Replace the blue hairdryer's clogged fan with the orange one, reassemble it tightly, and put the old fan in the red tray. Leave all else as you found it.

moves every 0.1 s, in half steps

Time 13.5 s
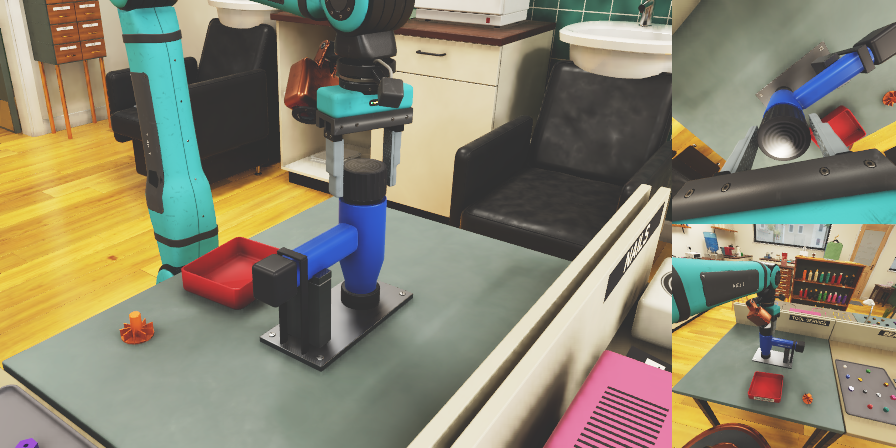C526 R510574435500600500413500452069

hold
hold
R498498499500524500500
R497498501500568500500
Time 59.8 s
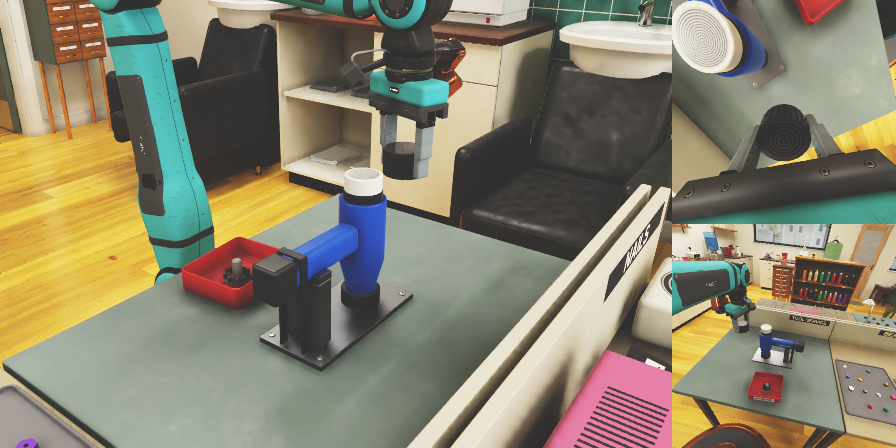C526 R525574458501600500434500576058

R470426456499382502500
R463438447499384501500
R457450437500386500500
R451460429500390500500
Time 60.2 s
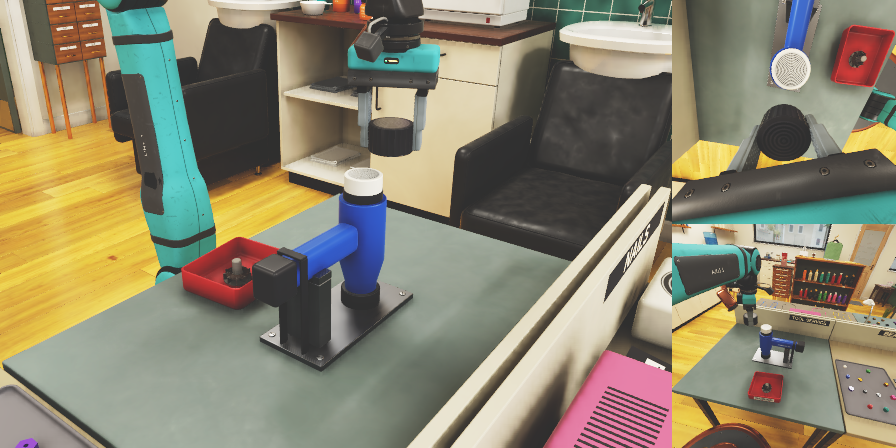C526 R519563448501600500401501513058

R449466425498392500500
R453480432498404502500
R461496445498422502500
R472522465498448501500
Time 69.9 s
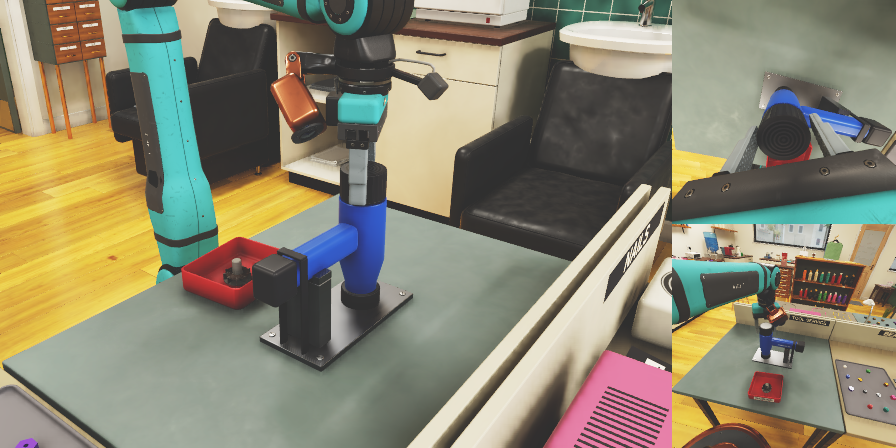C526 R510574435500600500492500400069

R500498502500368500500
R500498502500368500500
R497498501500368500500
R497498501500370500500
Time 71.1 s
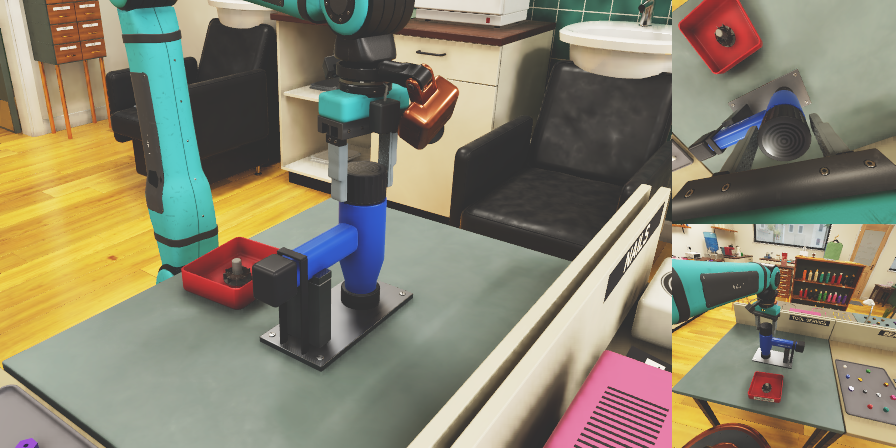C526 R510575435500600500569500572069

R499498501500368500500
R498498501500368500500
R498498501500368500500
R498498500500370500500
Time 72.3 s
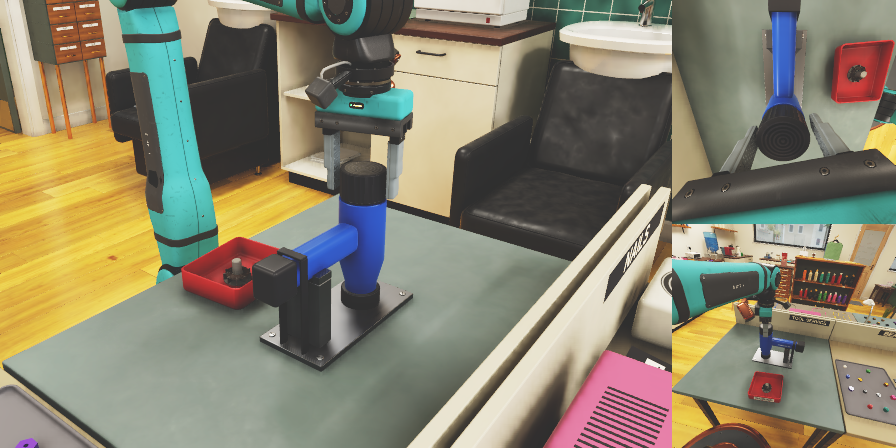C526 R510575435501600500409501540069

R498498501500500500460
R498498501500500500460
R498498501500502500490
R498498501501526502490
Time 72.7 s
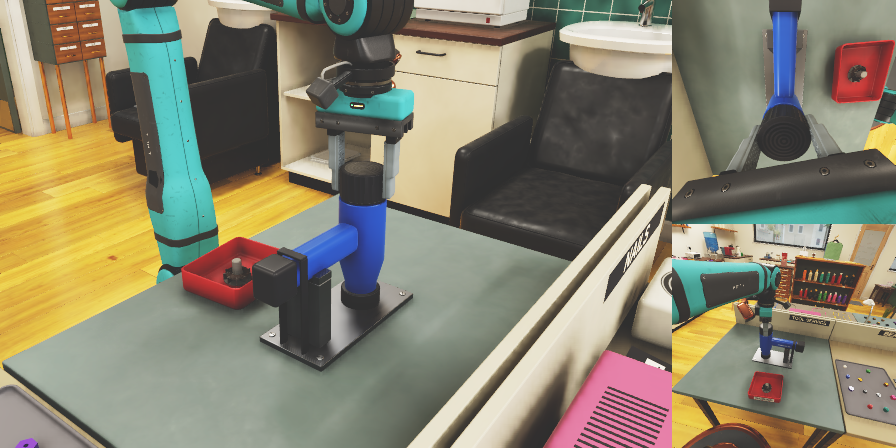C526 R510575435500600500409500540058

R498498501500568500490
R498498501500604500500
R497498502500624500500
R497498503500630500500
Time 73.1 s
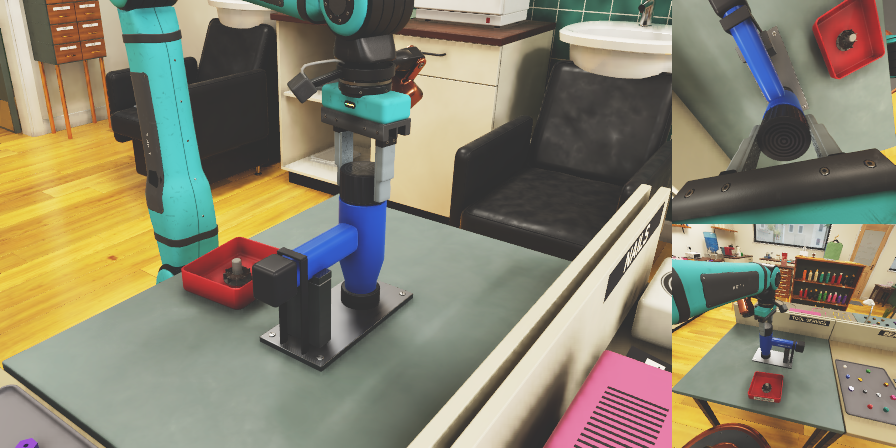C526 R510575435500600500442500581058

R499498502500630500500
R497498501500630500500
R498498502500630500500
R498498502500630500500
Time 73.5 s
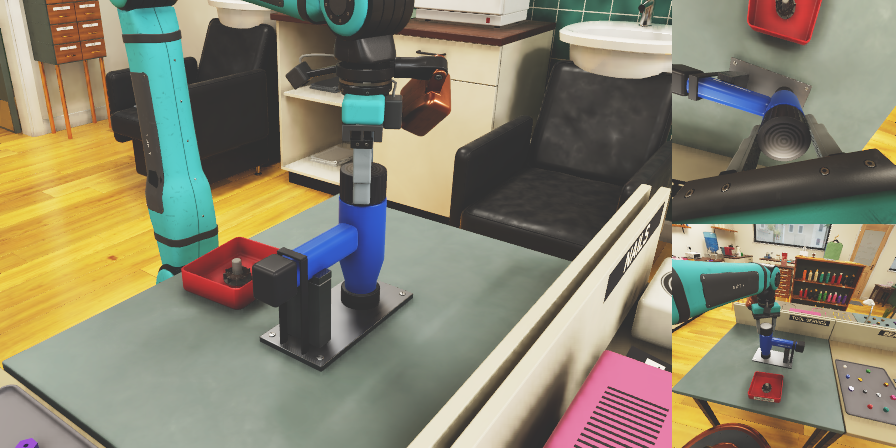C526 R510575435500600500519500598058

R498498502500630500500
R498498501500630500500
R498498501500630500500
R499498501500630500500
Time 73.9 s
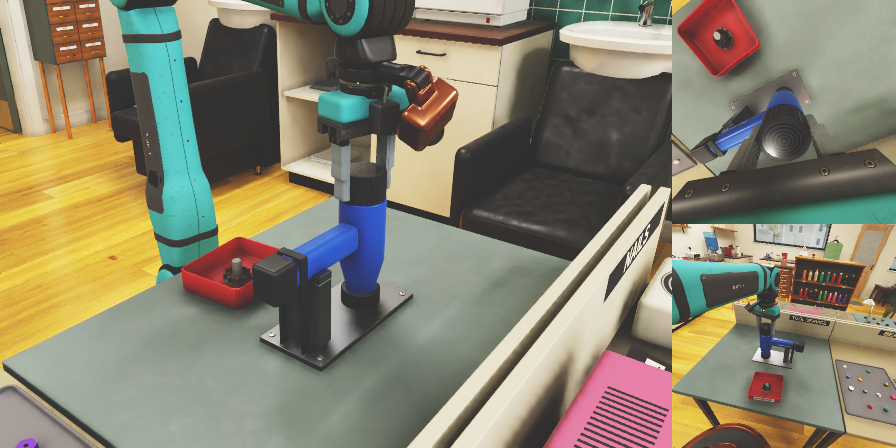C526 R510575435500600500584500554058

R497498501500630500500
R497498501500630500500
R498498502500630500500
R498498500500630498500
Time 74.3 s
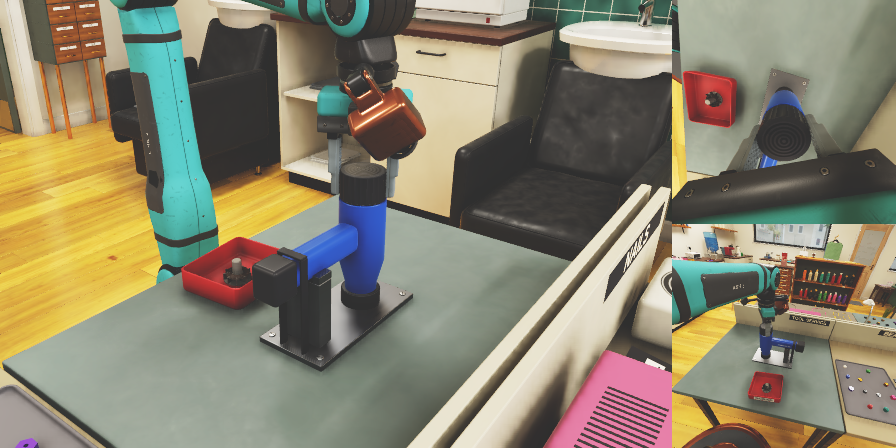C526 R510575435500600500599500486058

R498498500500630498500
R498498501499630498500
R498498501499630498500
R497498500499618499500
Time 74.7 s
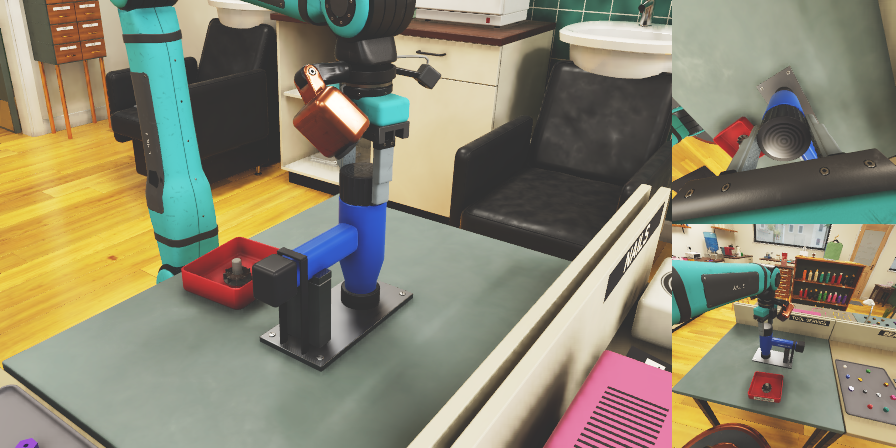C526 R510575435500600500550500413058

R497498501498598499500
R497498501500582500500
R498498502500578500500
R498498502500562500500
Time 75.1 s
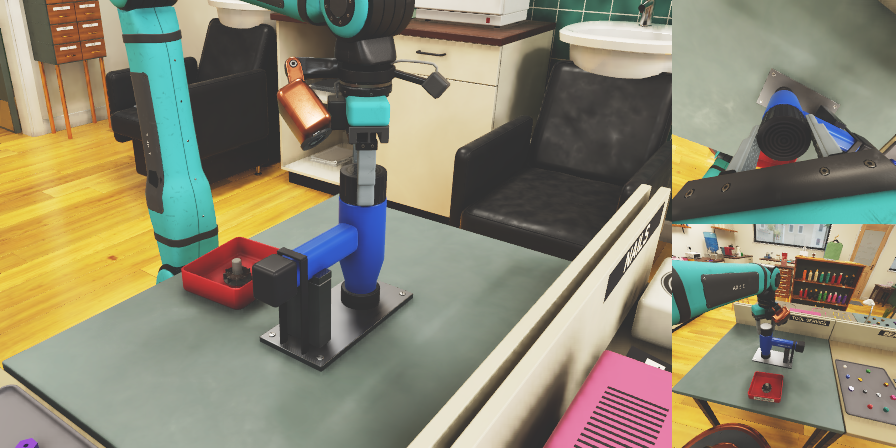C526 R510575435500600500499500400059

R498498502500538500500
hold
hold
hold
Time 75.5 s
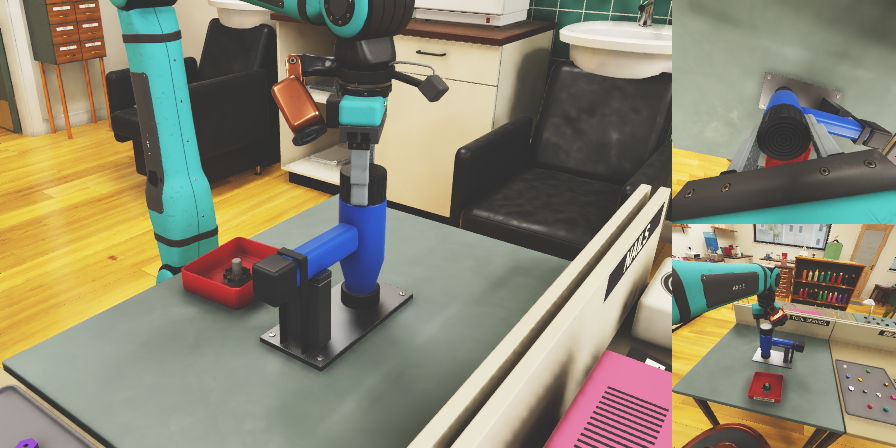C526 R510575435500600500484500401058

R498498500500500500530
R498494500500496500500
R498470500
R498444502498494498500
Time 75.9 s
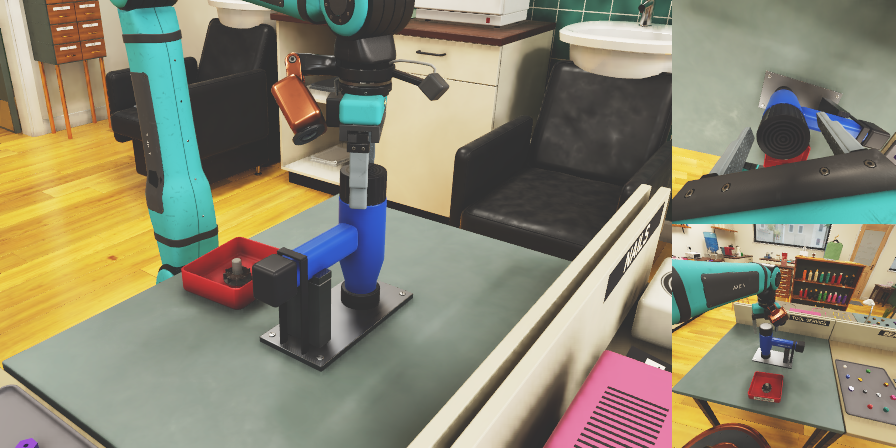C526 R510574435500600500486500401088

R493424509493470495500
R488418514489436491522
R482432520481406492500
R480452522476390492500
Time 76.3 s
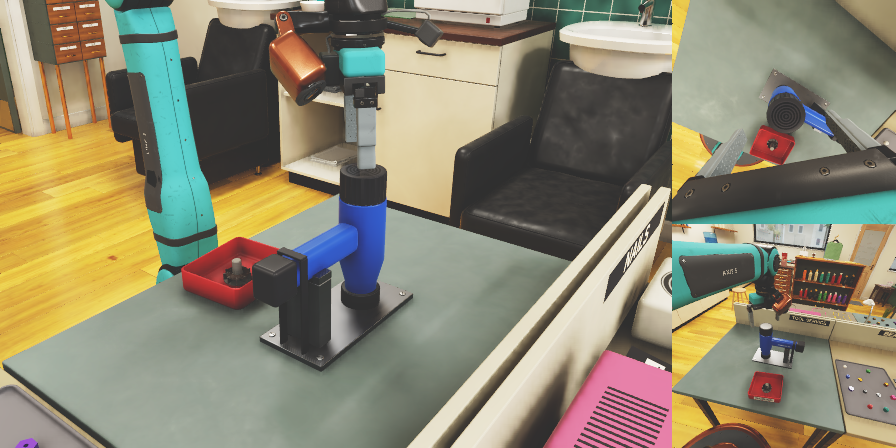C526 R508561437505600495518494402110

R480470525470382495500
R479474524467380497500
R479474525464378502500
R478474523461380504500
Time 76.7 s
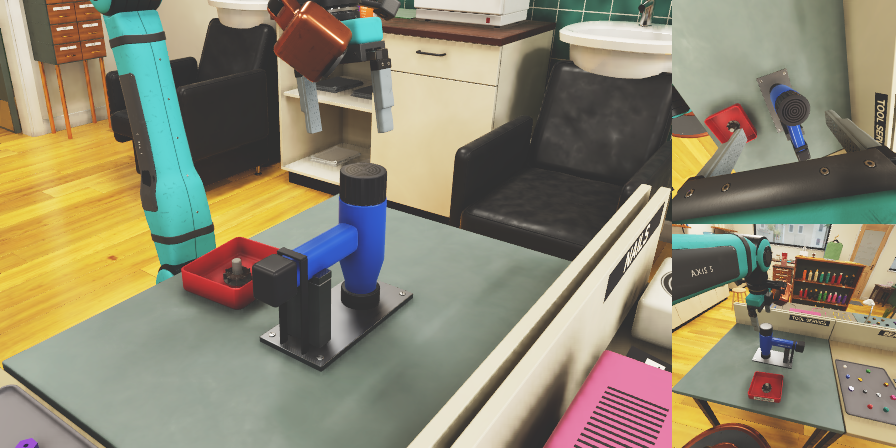C526 R505556440514598484573479435110

R478474524458382509500
R477474525453384512500
R478474524451386516500
R478474522448390517500
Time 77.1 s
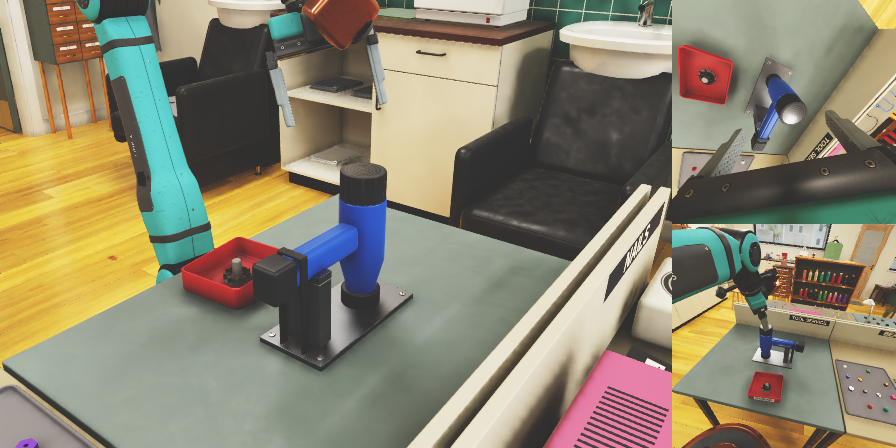C526 R501551445525592471596479517110

R480476520452404518500
R484480518460422517500
R491488511475452512500
R496496505489478505500
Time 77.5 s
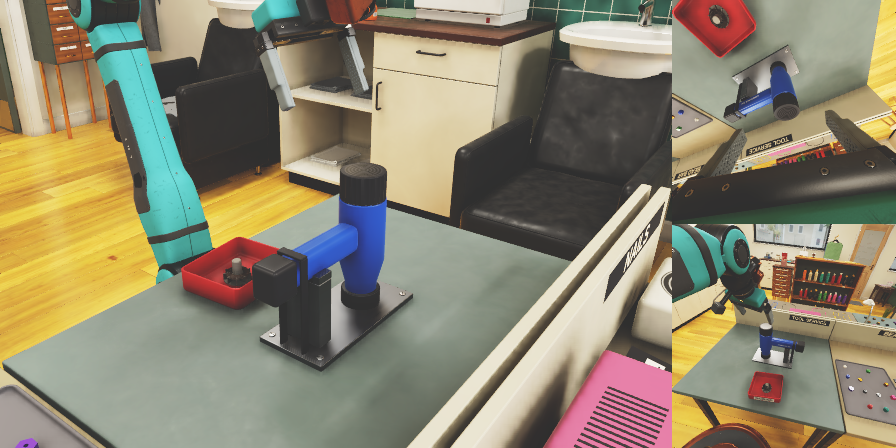C526 R498548448533587463576499565110

R498498501
hold
R497498499500500500500
hold
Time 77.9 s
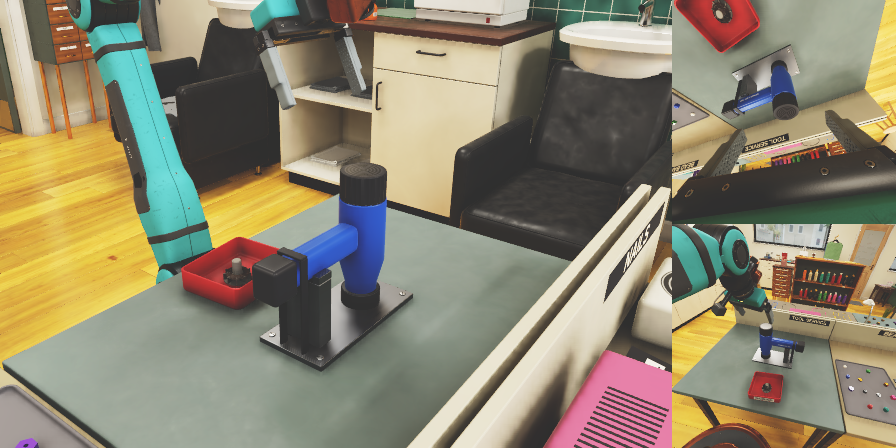C526 R498548448533587463574500567110

hold
hold
hold
hold
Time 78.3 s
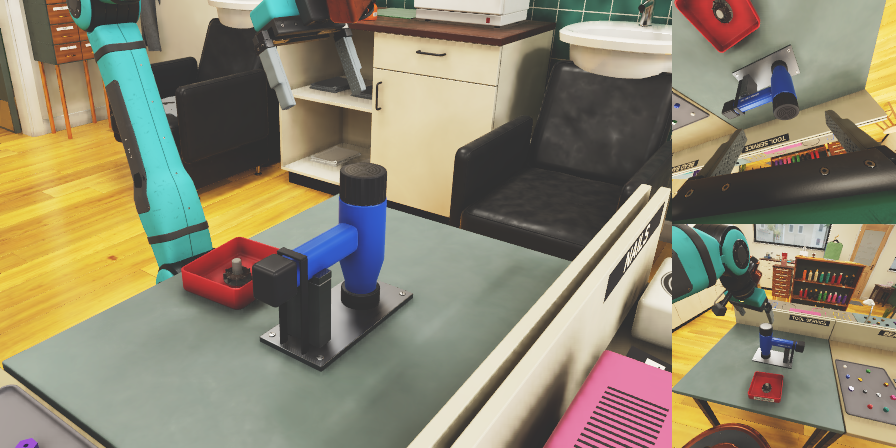C526 R498548448533587463574500567110

hold
hold
hold
hold
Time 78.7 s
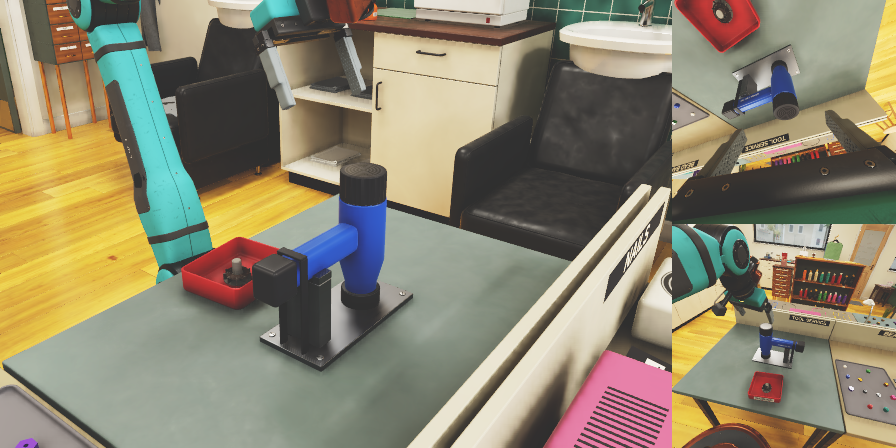C526 R498548448533587463574500567110

done
